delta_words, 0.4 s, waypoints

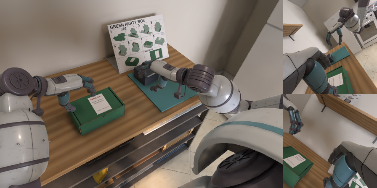R 81 554 634, -35 88 33, -64 -48 60, 55, tips 21 20 153, 30 96 154, 6 97 154. L -181 555 500, 20 94 26, -68 33 -66, 72, tips 21 -12 153, 30 -104 155, 6 -104 154. Base. Camera 1650, 7 71 70, 100 -9 0

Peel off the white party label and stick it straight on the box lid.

done
